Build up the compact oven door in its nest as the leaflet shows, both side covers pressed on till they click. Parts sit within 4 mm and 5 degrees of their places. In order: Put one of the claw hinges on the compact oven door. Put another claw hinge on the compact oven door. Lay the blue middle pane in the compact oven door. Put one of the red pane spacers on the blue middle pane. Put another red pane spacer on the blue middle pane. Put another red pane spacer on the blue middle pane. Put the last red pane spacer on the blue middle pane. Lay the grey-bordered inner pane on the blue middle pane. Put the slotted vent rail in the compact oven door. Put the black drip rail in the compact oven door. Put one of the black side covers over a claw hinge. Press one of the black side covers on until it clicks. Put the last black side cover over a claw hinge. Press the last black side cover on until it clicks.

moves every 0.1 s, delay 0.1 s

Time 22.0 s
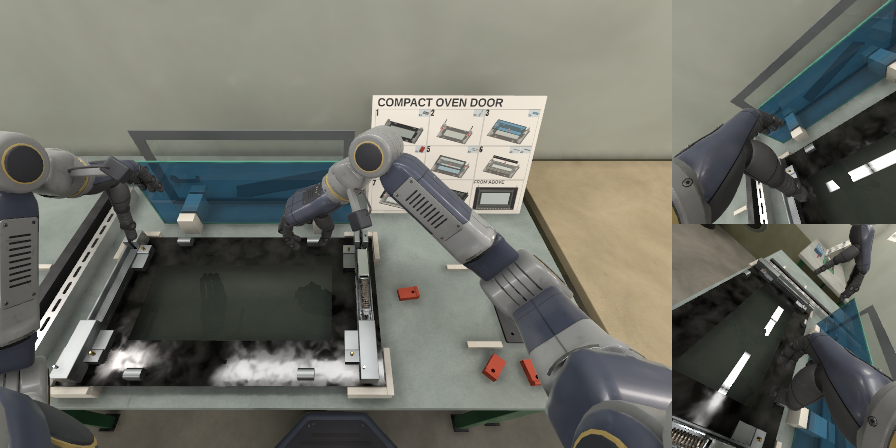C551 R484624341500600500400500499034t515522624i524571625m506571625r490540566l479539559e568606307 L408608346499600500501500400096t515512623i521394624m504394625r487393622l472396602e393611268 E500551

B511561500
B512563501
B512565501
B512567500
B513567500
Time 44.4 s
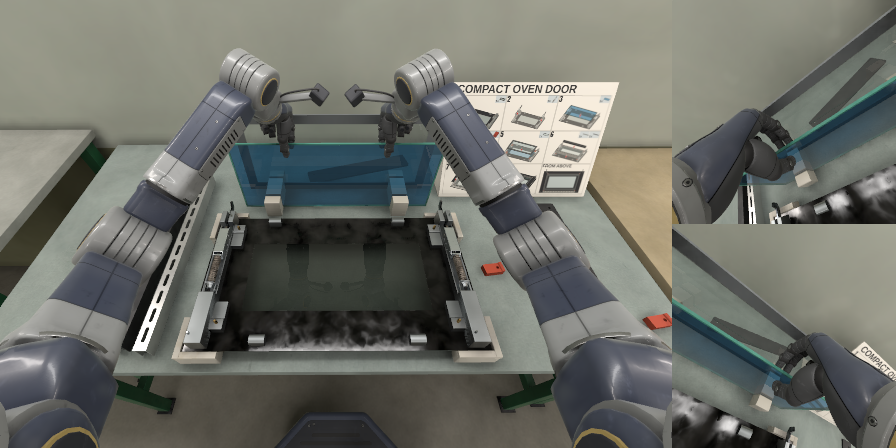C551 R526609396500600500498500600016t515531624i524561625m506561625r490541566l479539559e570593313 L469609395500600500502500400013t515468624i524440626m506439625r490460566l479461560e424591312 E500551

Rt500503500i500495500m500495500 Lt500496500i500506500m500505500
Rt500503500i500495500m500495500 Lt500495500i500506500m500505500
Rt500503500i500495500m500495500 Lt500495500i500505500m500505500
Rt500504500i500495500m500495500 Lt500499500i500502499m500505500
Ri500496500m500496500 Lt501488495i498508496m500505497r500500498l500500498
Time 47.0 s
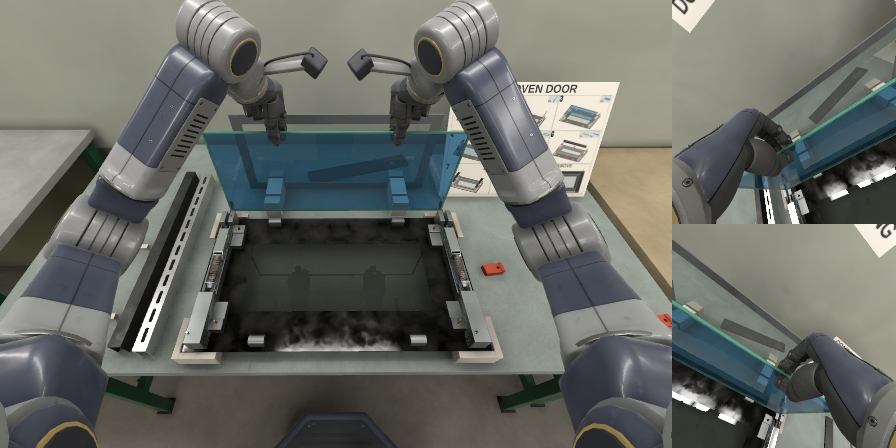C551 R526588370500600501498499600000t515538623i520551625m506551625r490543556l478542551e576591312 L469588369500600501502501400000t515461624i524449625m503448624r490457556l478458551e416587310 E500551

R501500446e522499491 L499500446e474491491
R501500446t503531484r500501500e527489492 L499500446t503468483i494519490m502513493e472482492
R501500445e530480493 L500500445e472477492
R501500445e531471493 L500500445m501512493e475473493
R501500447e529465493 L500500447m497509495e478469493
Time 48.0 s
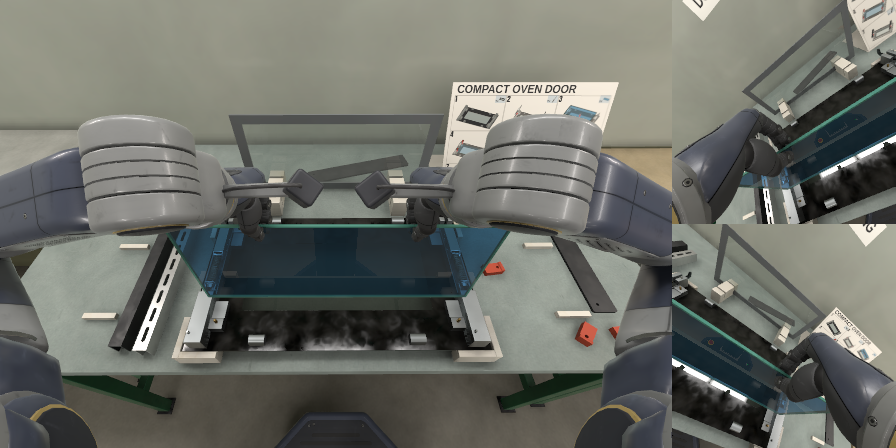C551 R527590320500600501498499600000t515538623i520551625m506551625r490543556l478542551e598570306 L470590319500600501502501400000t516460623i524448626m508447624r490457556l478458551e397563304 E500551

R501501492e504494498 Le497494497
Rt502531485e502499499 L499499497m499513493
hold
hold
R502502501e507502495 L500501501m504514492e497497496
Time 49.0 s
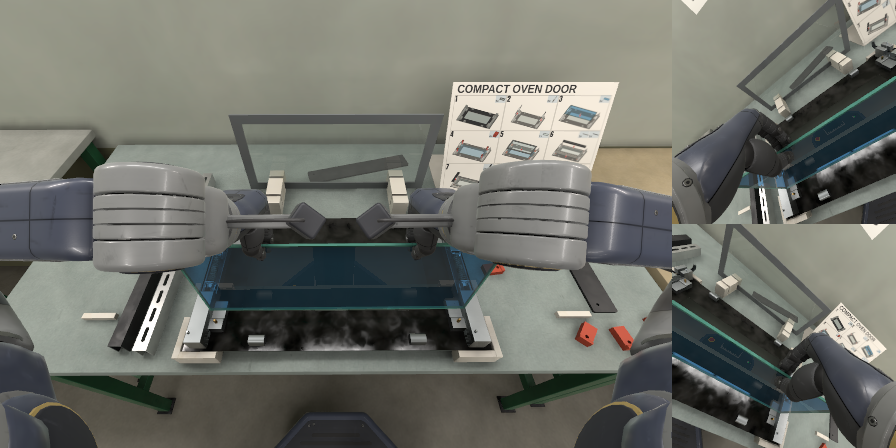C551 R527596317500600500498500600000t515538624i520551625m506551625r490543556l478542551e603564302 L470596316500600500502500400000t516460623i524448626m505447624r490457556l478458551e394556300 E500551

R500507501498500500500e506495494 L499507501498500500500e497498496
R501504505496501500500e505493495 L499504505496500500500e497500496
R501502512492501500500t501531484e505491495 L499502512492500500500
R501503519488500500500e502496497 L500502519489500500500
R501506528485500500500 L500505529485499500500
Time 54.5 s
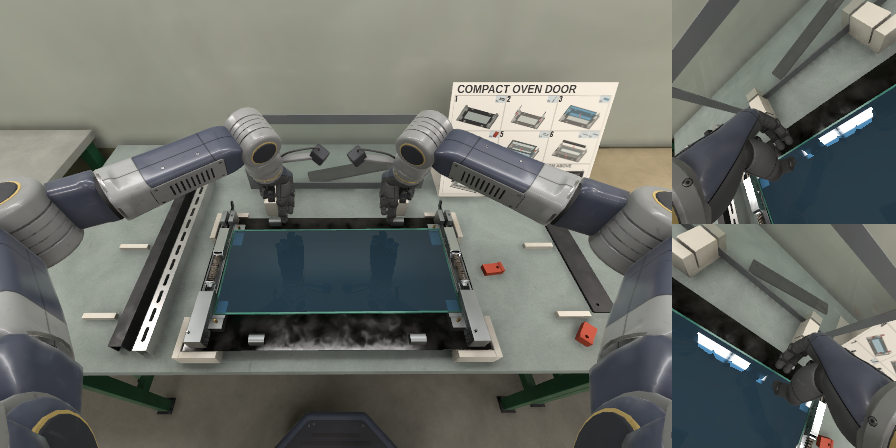C551 R527630364499596473499527596018t515531624i523563626m507564626r490541566l479539559e594575308 L469629363500596473502473404017t515469625i524437625m506437626r490460566l479460559e403573307 E500551

R500488492507500501500 L500488493507500500500
L500495496
R500499498
hold
hold
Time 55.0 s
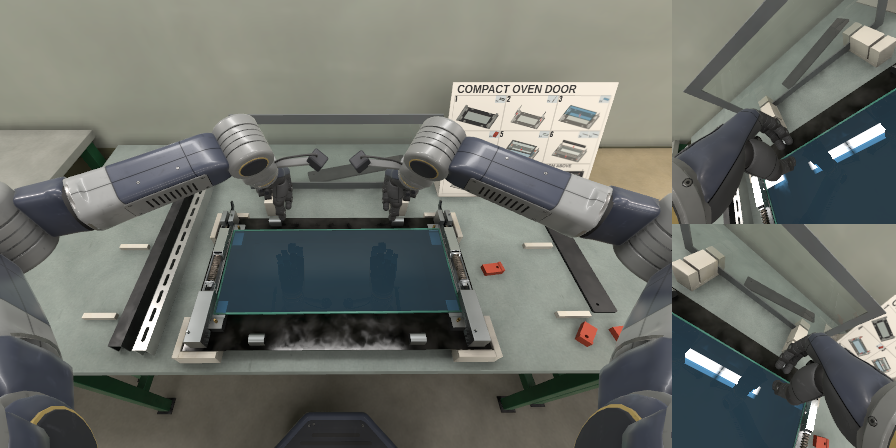C551 R527624361498599485499515599017t515531624i523563626m507563625r490540566l479539560e598574305 L469624361500599485502485401017t515469625i524437625m506437626r490460566l479460559e399571305 E500551

L500499498
hold
R500502500499500499500 L500502500499500500500
R500506502496500499500e495498505 L500507502496500500500e506499504
R500512505491500500500e490500508 L500513505492500500500
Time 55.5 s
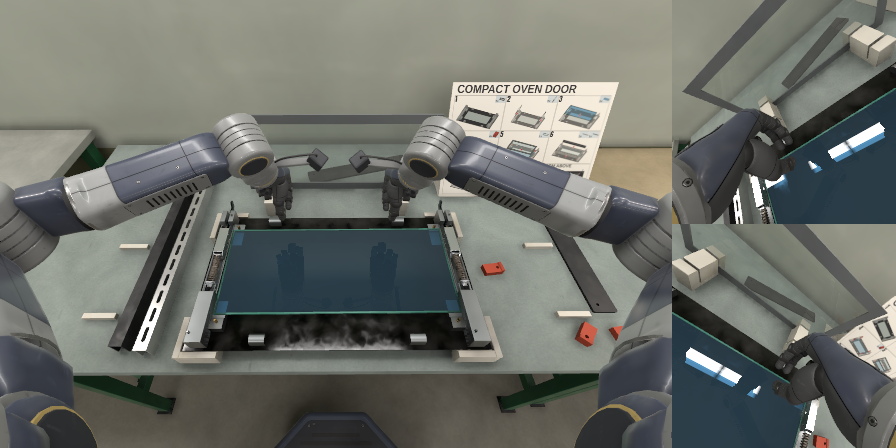C551 R527625361499599484499516599017t515531624i523563626m507563625r490540566l479539560e598574305 L469624361500599484502484401017t515469625i524437625m506437626r490460566l479460559e399572305 E500551

R500518509488500500500e486503510 L500519508488499500500
R500522510485500500500 L500523510485499500500
R500524511484500499500 L500525511484500499500
R500523509486499499500 L500524508486500499500
R500520506489499500500 L500520505489500500500
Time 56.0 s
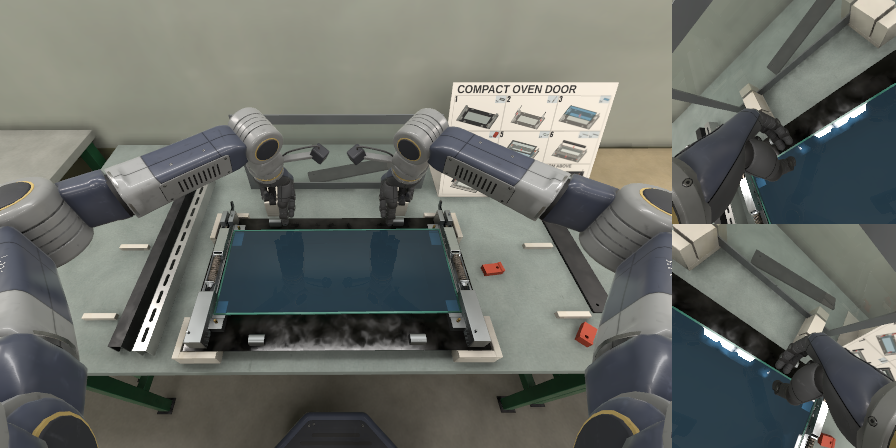C551 R527635365500592461499539592017t515531624i523563626m507563625r490540566l479539560e589576311 L469635365501592461502461408017t515469625i524437625m506437626r490460566l479460559e407575309 E500551

R500517503493500500500 L500517503493500500500
R500516500 L500516500497499500500
R500514498 L499514498
R501509497500500500500 L499509497500500500500
R501504496 L500504496
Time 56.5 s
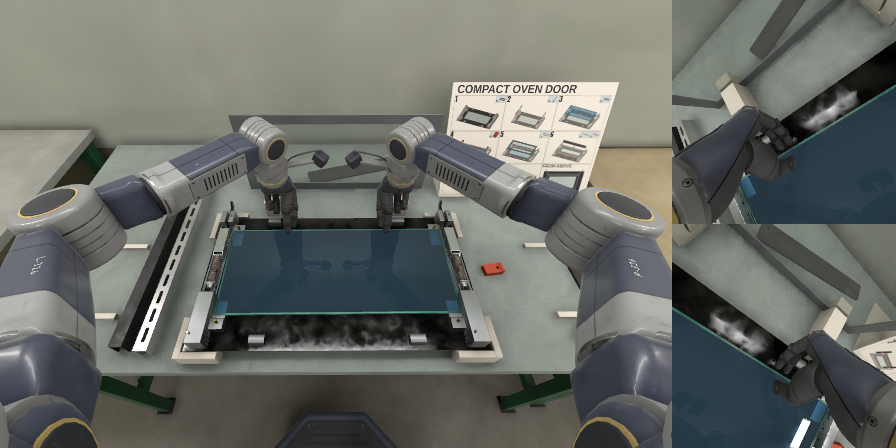C551 R527645367500587450499550587017t515531624i523563626m507563625r490540566l479539560e583581313 L469645366502587450502450413017t515469625i524437625m506437626r490460566l479460559e413580311 E500551

R500501495 L500502495e499498500
R500500494 L500500494
R500500494 L500499494
R500499494 L500499494
R500499493e502497500 L500500493
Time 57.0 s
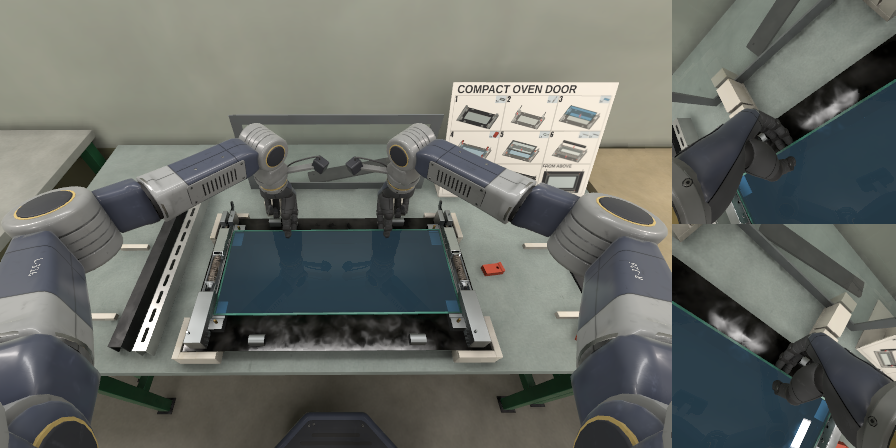C551 R527646365500587450499550587017t515531624i523563626m507563625r490540566l479539560e584582312 L469646364502587450502450413017t515469625i524437625m506437626r490460566l479460559e412580311 E500551

R500499494m499499500 L500500494m500501499
R500499497i501499499
Ri501498499 L500499498i499501501
hold
hold
R500496501i499498500 L500496502m500502499
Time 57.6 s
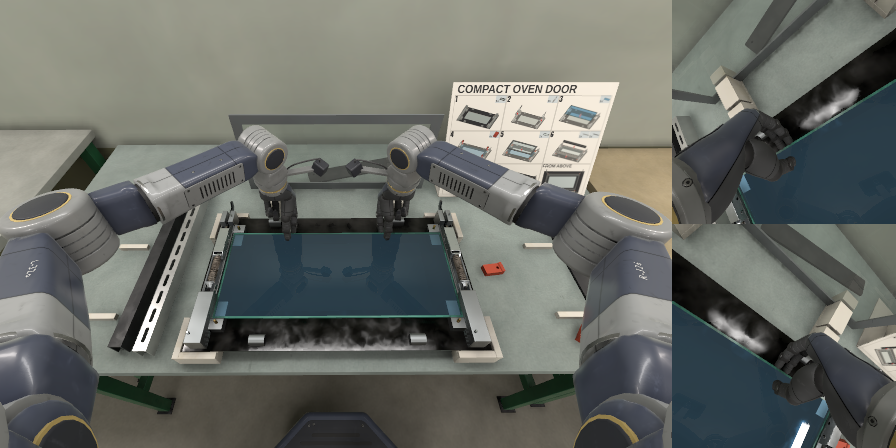C551 R527646363500587450499550587017t515531624i525563625m506563626r490540566l479539560e585581311 L469646362502587450502450413018t515469625i523437626m506436625r490460566l479460559e411580310 E500551

R500492504m500498499 L500492505i500501499
R500485505i499499500m500499499 L500485504m500501500
R500478502502500500500i500501500 L500478502502500500500m500500501
R500474498507500500500m501501500 L500474498507500500500m500499501
R500473493511500500500 L500473493512500500500i500499500
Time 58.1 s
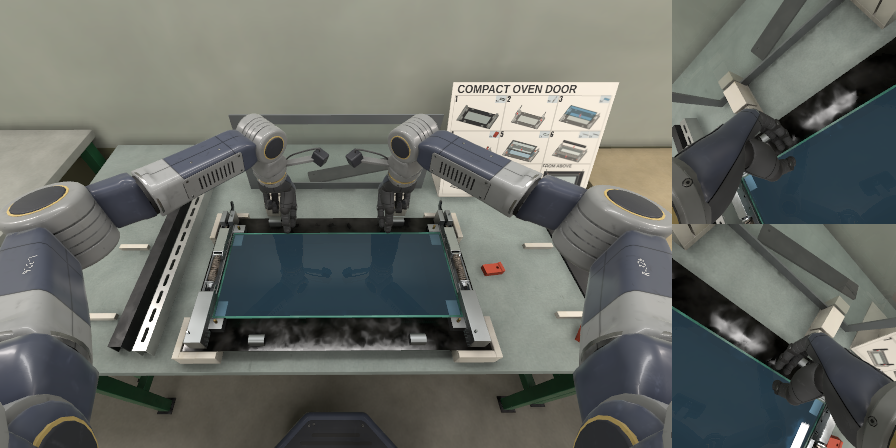C551 R527639365500588452499548588016t515531624i524562625m506562625r490540566l479539560e587578312 L469639364502588452502452412016t515469625i523438625m506438625r490460566l479460559e410576310 E500551

R500475490514500500500e519489491 L499474490514500500500e481487491
R500477490515500500500 L499477490515500500500
R500480491513500500500 L500481491514500500500
R499484493511500500500 L501484493511500500500
R500489495508500500500 L500488495508500500500
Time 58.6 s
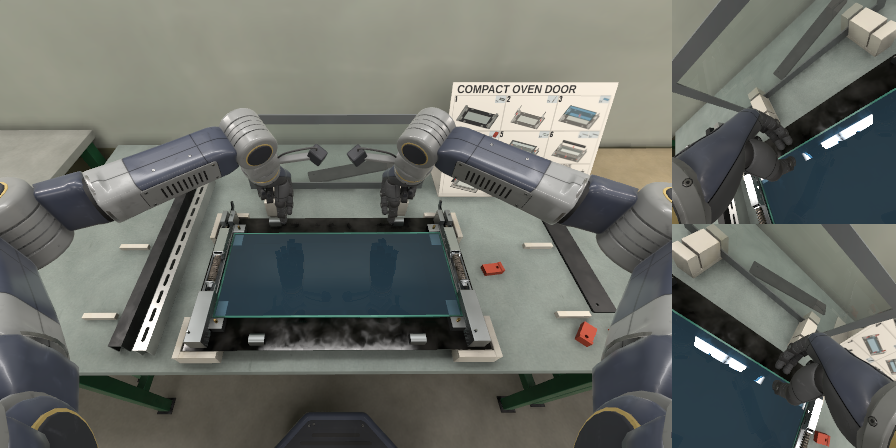C551 R527628362500596474499526596016t515531624i524563625m507563625r490540566l479539560e595573308 L469628361501597474502474403017t515469625i523437625m506437626r490460566l479460559e401572306 E500551

R501492496506500500500 L500492496505500500500
L500496497
hold
hold
hold
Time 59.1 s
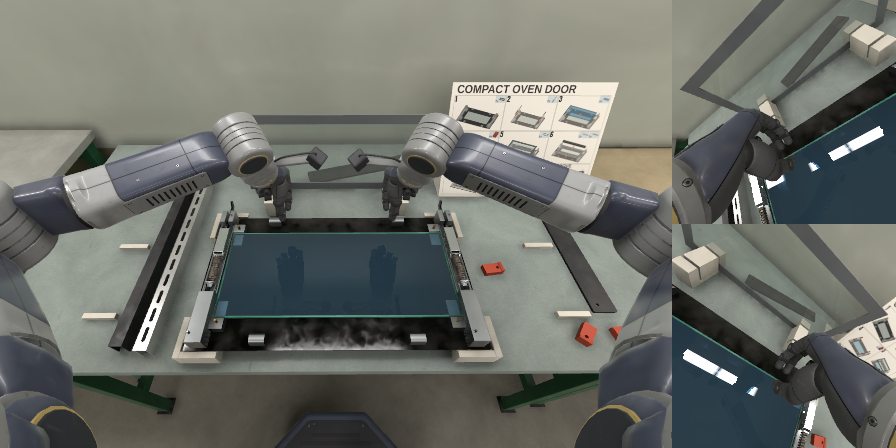C551 R527624361500599483499517599017t515531624i524563625m507563625r490540566l479539560e598573306 L469624360501598483502482402017t515469625i523437625m506437626r490460566l479460559e399571305 E500551

hold
L492498497502501500500
L483495494503502500500e484497487
L472493491504503500500e477497479
L464491489506504499500e469499468
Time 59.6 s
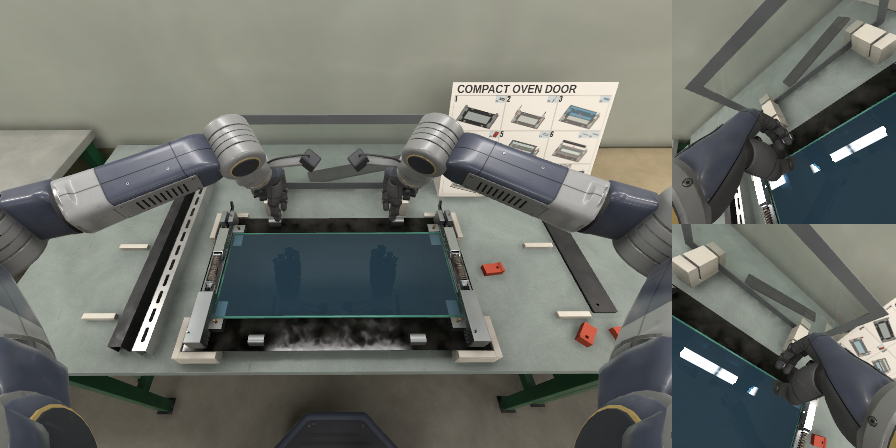C551 R527624361500598483498517598017t515531624i524563625m507563625r490540566l479539560e597573306 L465623359501599485501485401017t515469625i523437625m506437626r490460566l479460559e395570302 E500551

L458490488507505499500e467501460
L454489487507506499500e468503453
L453488486507506499500e470502448
L453489486507506499500e475502446
R500499499 L453489486508506500500e481504445
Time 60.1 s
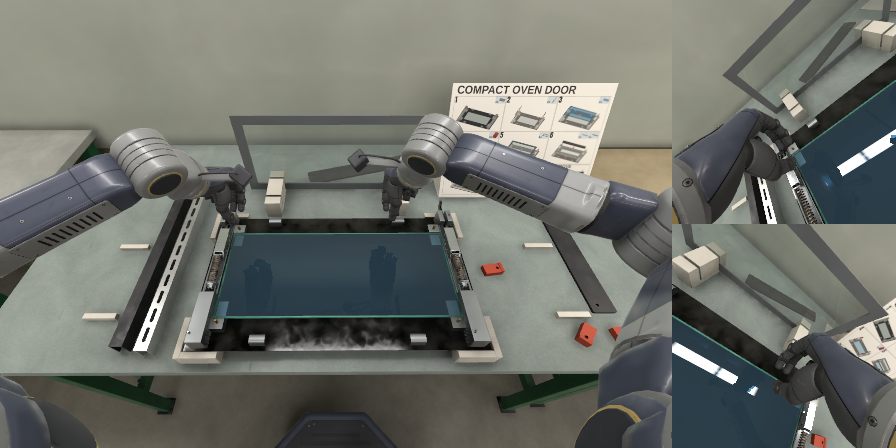C551 R527625361500598483498517598017t515531624i524563625m507563625r490540566l479539560e598573306 L443618353502600497491497400017t515469625i523437625m506437626r490460566l479460559e379571278 E500551

L453489486508505500500e486506444
L453489486507505499500e491506445
L454489487507506499500e496505450
L458490488506505500500
L465491489506504500500
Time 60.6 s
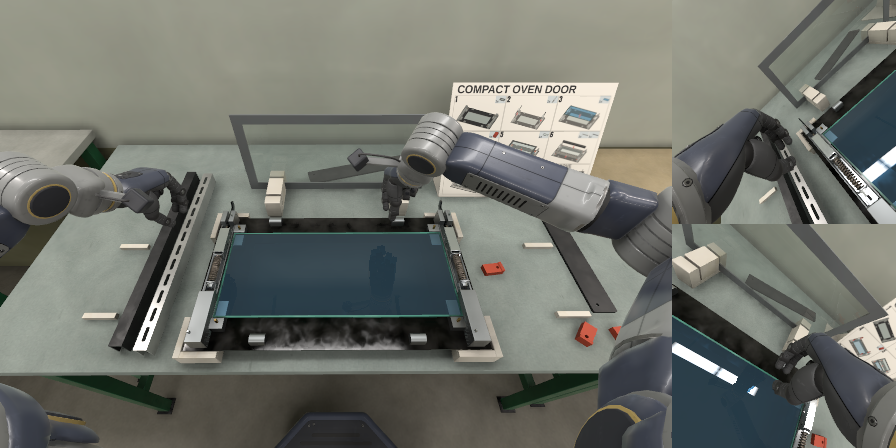C551 R527624361500598483499517598017t515531624i524563625m507563625r490540566l479539560e598573306 L415612346503599512480512403017t515469625i523437625m506437626r490460566l479460559e372574243 E500551

L474494492504504500500
L483496495502503500500
L492497497501501500500
L499499498
hold
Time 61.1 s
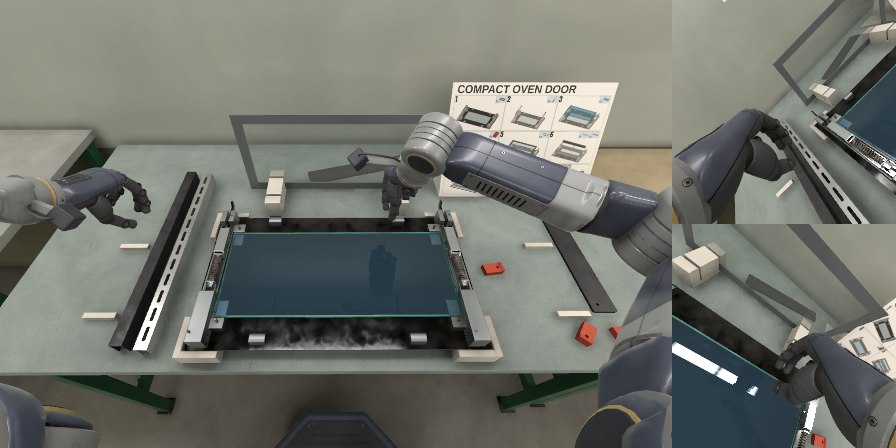C551 R527624361500598483499517598017t515531624i524563625m507563625r490540566l479539560e598573306 L404609343505598517476518405017t515469625i523437625m506437626r490460566l479460559e374577236 E500551

hold
hold
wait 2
L502500499
hold
hold
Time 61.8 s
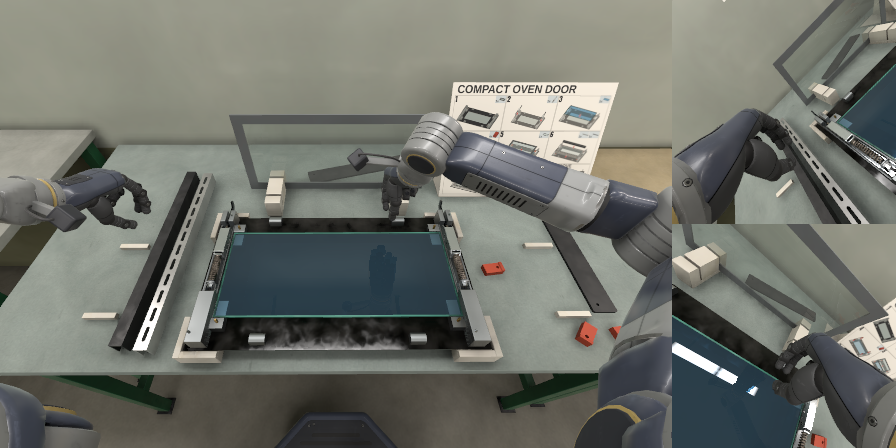C551 R527624361500598483499517598017t515531624i524563625m507563625r490540566l479539560e598573306 L405610343504598517476518405017t515469625i523437625m506437626r490460566l479460559e373577236 E500551

hold
B496500500
B486500500
B471499500
B458499501
B448498501
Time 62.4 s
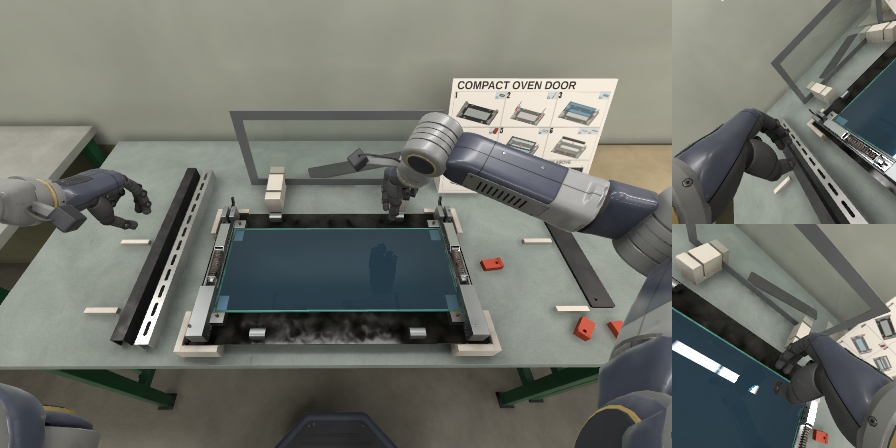C552 R527625360500598482499518598017t515531624i524563625m507563625r490540566l479539560e598572301 L405610342504599516476517405017t515469625i523437625m506437626r490460566l479460559e374577230 E500551

B443498501
B442498500
B447499500
B457499500
B469499501
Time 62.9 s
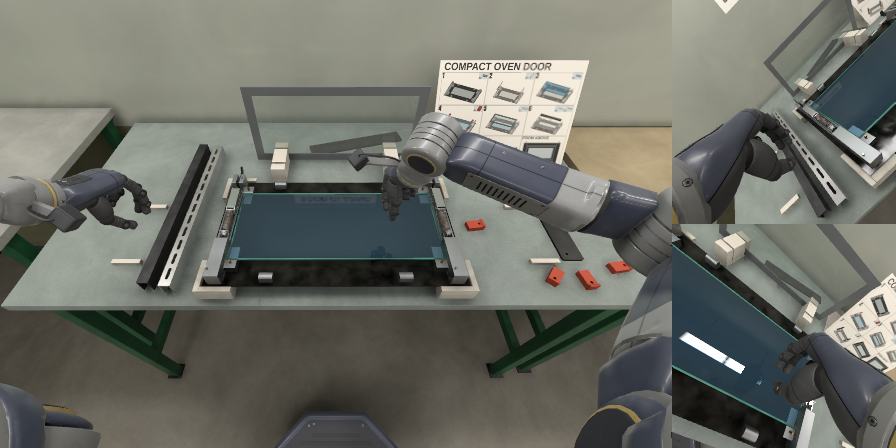C551 R527624362500599483498517599017t515531624i524563625m507563625r490540566l479539560e597573307 L404609344504598517476518405017t515469625i523437625m506437626r490460566l479460559e373577238 E500551

B483499501
hold
hold
hold
L500499499
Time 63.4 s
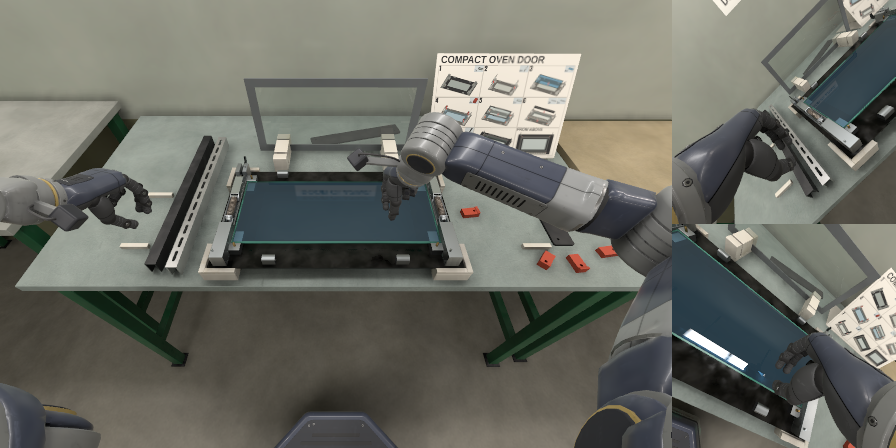C551 R527624362500599483499517598017t515531624i524563625m507563625r490540566l479539560e597573307 L405610344504598517476518405017t515469625i523437625m506437626r490460566l479460559e373577237 E500551

hold
hold
hold
hold
hold
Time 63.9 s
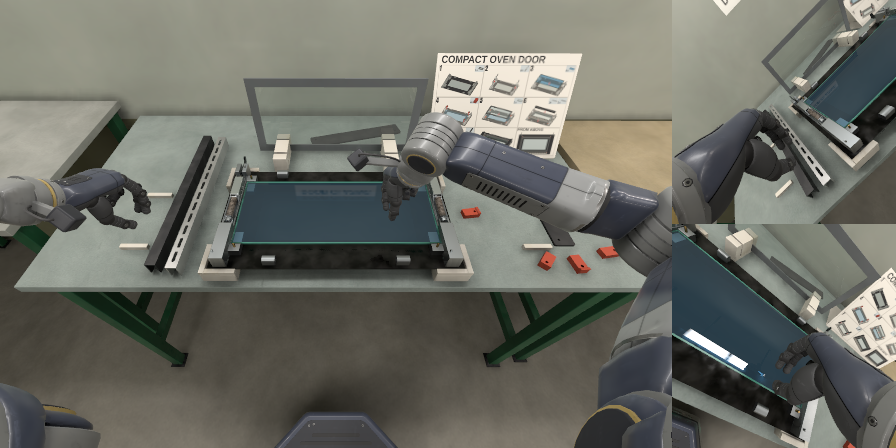C551 R527624362500599483499517599017t515531624i524563625m507563625r490540566l479539560e598573307 L404609344504598517476518405017t515469625i523437625m506437626r490460566l479460559e373577237 E500551

hold
Rt500498500i500502501
Rt500490502i499513503m499493496
Rt500475502i497528502m498482477
Rt500465500i493535499m499481460
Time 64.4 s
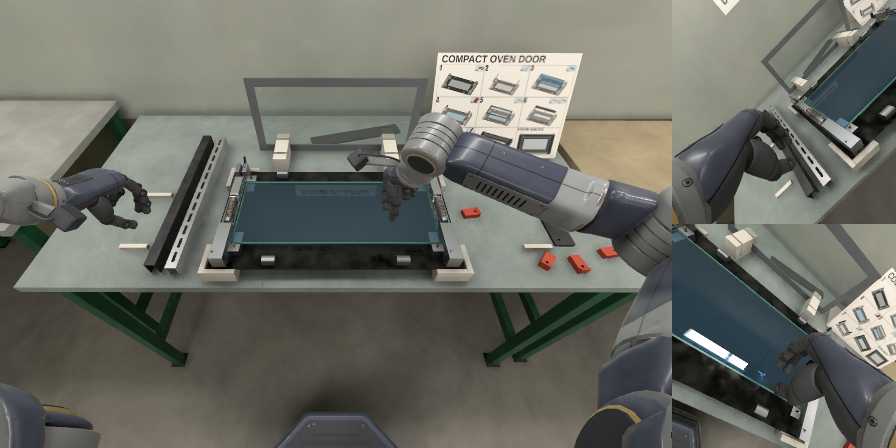C551 R527624361500598483498517598021t515528625i524567627m507561624r490540566l479539560e598573306 L404610344504598517476518405017t515469625i523437625m506437626r490460566l479460559e373577236 E500551

Rt501467497i494529496m500492461
Rt500480496i494516496m501498477
Ri497506498m501499491
Rm501499495
hold
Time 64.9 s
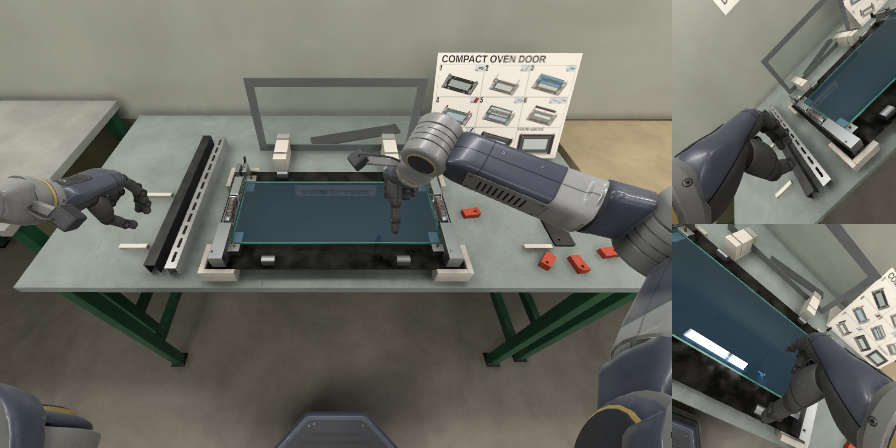C551 R527624361500598483499517598070t515489623i515605624m506543578r490540566l479539560e598573306 L404610344504598517476518405017t515469625i523437625m506437626r490460566l479460559e373577236 E500551

R506500498500501500500t500513501i500493501
R514502498501503500500t500517501i500488501
R526505496502505500500t500515501i500488501
R537507495502508499500t500513500i500492499e520504480
R546508494502510499500t500507500i500491499e524503474
